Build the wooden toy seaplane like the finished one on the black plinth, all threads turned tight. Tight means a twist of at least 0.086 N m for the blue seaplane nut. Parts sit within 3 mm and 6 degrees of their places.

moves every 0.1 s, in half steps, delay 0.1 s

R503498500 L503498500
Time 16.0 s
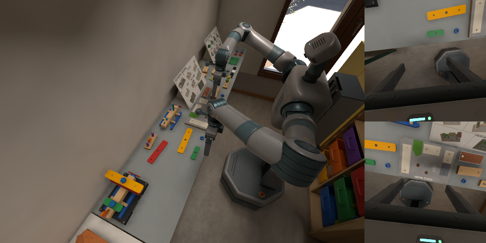C550 R563698493500600500538500593128e610626563 L540693376500600500537500593128e579603304

R503498500 B501503500
B503509500
B505518500
B508528501
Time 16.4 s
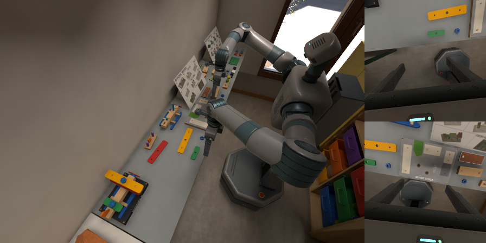C550 R561698490500600500538500593128e608626560 L538693374500600500537500593128e577603301

B511537501
B513545501
B514551501
B516556501
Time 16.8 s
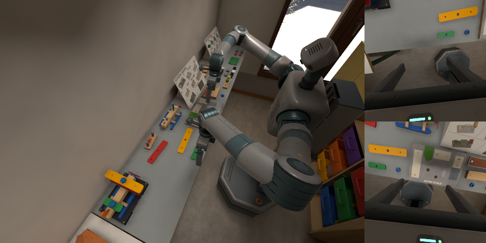C550 R549698474500600500537500593128e595626544 L525693357500600500537500593128e565603285

B517560501
L503498500 B518564501
B518565501
B519565501
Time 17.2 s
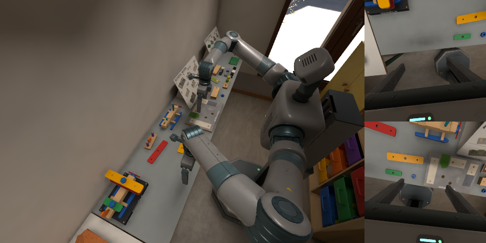C550 R531698450500600500537500593128e577626521 L508693334500600500537500593128e548603262

B519564501
B518562501
B516558501
B515553501
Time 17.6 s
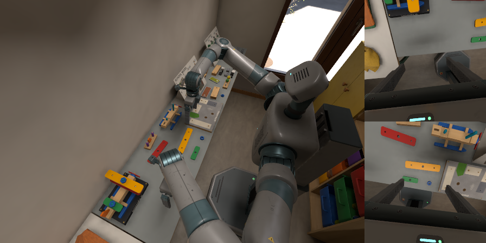C550 R513698427500600500537500593128e560626499 L490693311500600500537500593128e531603239

B513546501
B511539501
B509531500
B507522500
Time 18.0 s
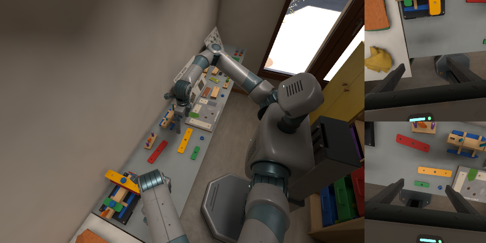C550 R502698412500600500537500593128e548626484 L479693296500600500536500593128e520603225

B504513500
hold
hold
hold
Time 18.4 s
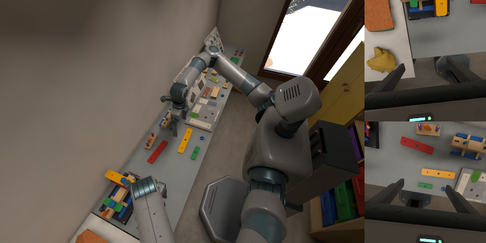C550 R500698410500600500537500593128e546626482 L478693294500600500536500593128e518603222

hold
hold
hold
hold
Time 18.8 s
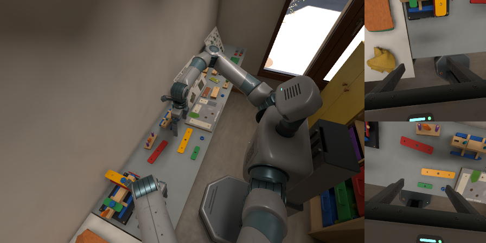C550 R500698410500600500537500593128e546626481 L477693293500600500536500593128e518603222

hold
R498494528500516500460
R487496556500536500460
R477518590500558500460
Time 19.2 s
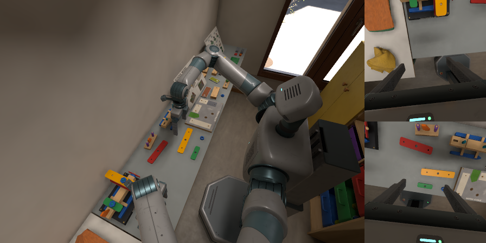C550 R499698413500600500543500590088e547626483 L478693294500600500536500593128e518603222

R470546617500572500466
R468568632500582500500
R466578639501586502500e544548549
R467582641501586502500e541544542
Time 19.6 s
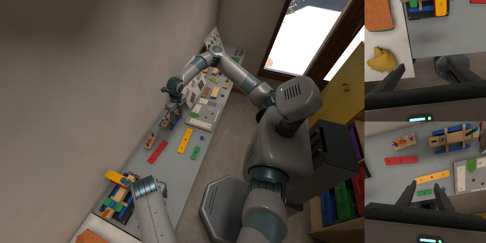C550 R493707433501600499577500563054e555632491 L477693294500600500536500593128e518603222

R467582641501586502500
R466582639501588502500
R466580639501588502500
R464582640501588502500
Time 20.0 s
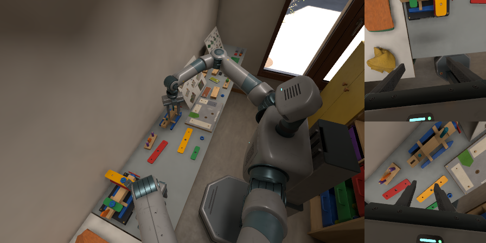C550 R487721455501600499598499518054e560640497 L478693294500600500536500593128e518603222

R467582638501586502500
R471580621503578503500
R476578599504568502500
R485572565501550502500e488534495
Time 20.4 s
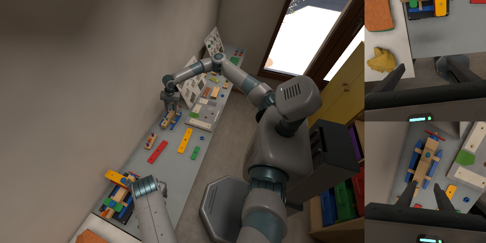C550 R482734476500600500596499473054e562648499 L478693294500600500536500593128e518603222

R491560536501534502500e486528493
R496540514501518502500
R500520506
hold
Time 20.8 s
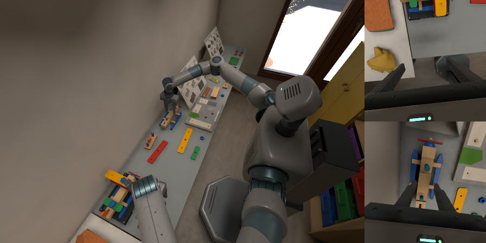C550 R480743481500600500591500459054e561651498 L478693294500600500536500593128e518603222

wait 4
R502496499
R503496497
hold
hold
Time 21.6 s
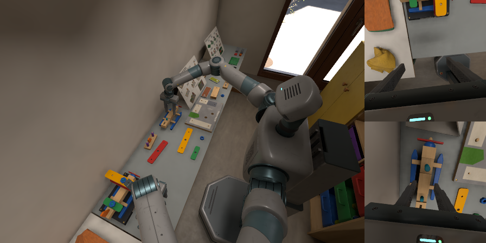C550 R480743481500600500591500459054e561651498 L478693294500600500536500593128e518603222

hold
R498512501
R497526503500502500500
R497540503
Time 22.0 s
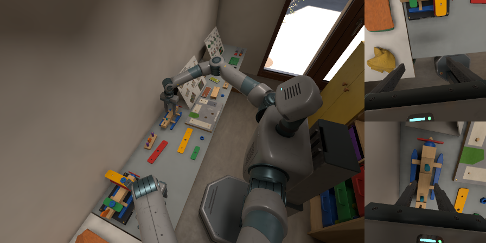C550 R480744481500600500591500459054e560652498 L478693294500600500536500593128e518603222

R498544501
R500542500
R503532500
R503520500
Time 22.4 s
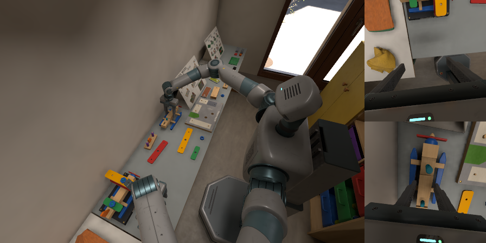C550 R479751481500600500591500458054e559656497 L477693294500600500536500593128e518603222

hold
hold
hold
hold
R503498500498500501460
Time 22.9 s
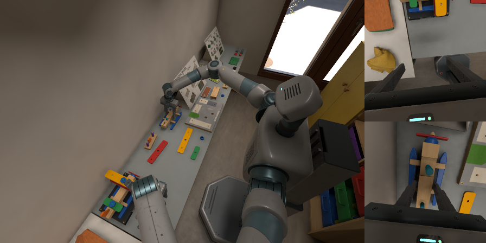C550 R480753481500600500591500458054e559657497 L478693294500600500536500593128e518603222

R503498500498500501460
R503498500500500500460
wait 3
R507492496
R511488491
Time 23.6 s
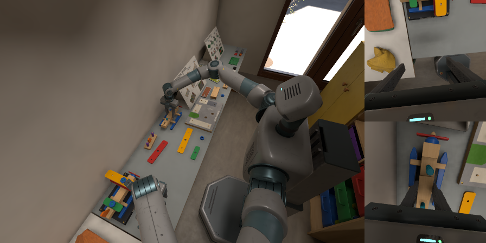C550 R480753481500600500591500458040e559657497 L478693294500600500536500593128e518603222

R520488480
R525490474
R526496472
R522496476
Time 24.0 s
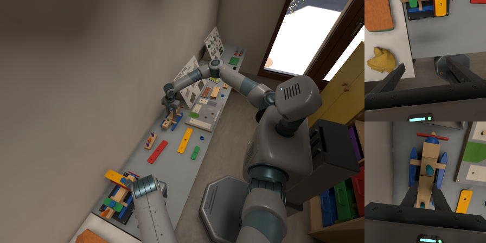C550 R483752477500600500591500458040e561656498 L478693294500600500536500593128e518603222

R515500484
R509504492
hold
hold
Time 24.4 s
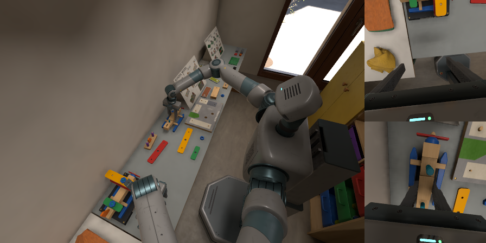C550 R485753475500600500591500458040e562656499 L478693294500600500536500593128e518603222

hold
R503500500500500500517
hold
hold
hold
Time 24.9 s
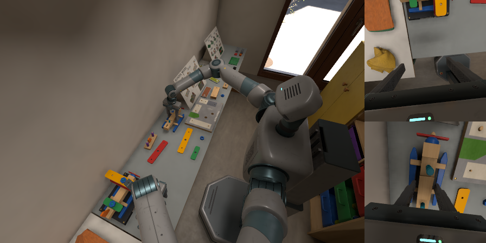C550 R485753475500600500591500458057e562656499 L478693294500600500536500593128e518603222

R502496499
R502482499
R503462497
R499442490
R495434475
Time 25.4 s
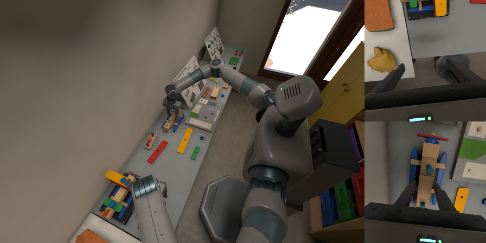C550 R485750475500600500591500458057e562654499 L478693294500600500536500593128e517603222

R483446443500504500500e469468479
R471468410
R464488386500506500500
R459500375500506500500
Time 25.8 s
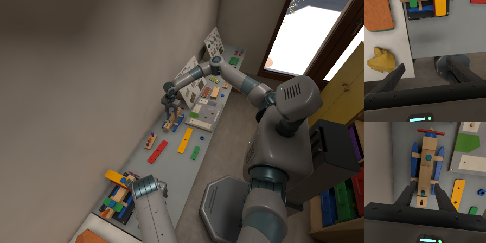C550 R481742465500600500590500457057e556650495 L478693294500600500536500593128e518603222

R460506372500506500500
R461508370498506501500
R462510372498506501500
R462512372498506501500
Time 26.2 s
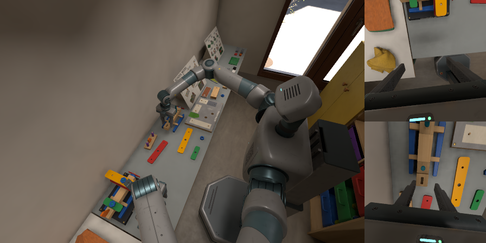C550 R474743444500600500589500453057e544652484 L477693294500600500536500593128e518603222

R462520375500506500500e423516416
R462528380e426518413
R470544400500504503500
R478554424500504503500
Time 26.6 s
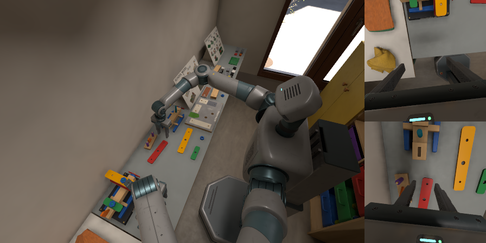C550 R468747424501600500587500451057e532654471 L477693294500600500536500593128e518603222

R488558455
R495552478498502501500
R501536492
R500518497
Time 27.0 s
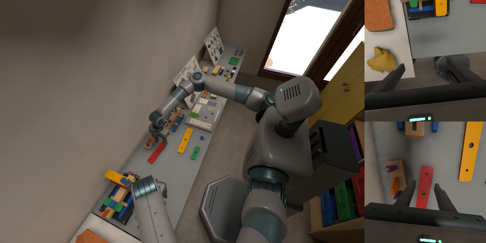C550 R466756416500600500586500449057e529660466 L477693294500600500536500593128e518603222

hold
hold
hold
hold
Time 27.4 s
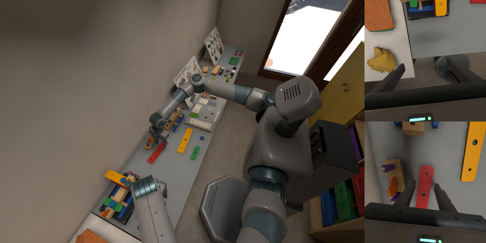C550 R465758416500600500586500449057e529661466 L477693294500600500536500593128e518603222

hold
R503498503
hold
R503498503 L503498500
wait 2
R503508500
R503516500500502500500
R503524500
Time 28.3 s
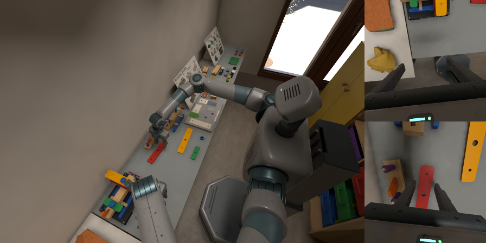C550 R466758416500600500586500449057e529662466 L477693294500600500536500593128e518603222

R500524500
R501522502
R503520500
hold
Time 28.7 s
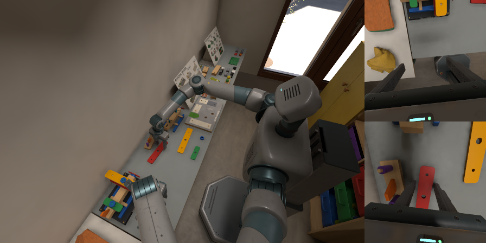C550 R465762416500600500586500448057e529664465 L477693294500600500536500593128e518603222

hold
hold
hold
R503498500500500500460
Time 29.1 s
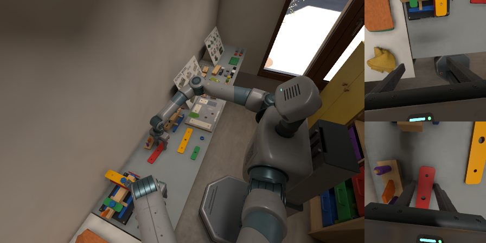C550 R466764416500600500586500448057e529665465 L477693294500600500536500593128e518603222

R503498500500500500460
R501498502500500500460
R501498502500500500490
R501498502500500500490
R503498500500500500490
hold
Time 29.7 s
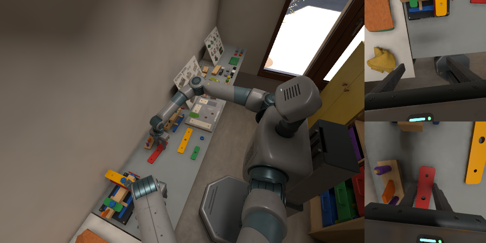C550 R465764416500600500586500448044e529665465 L477693294500600500536500593128e518603222

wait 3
R503486500
R505472503500502500500
R516452515500510500500
R531438534500524500500
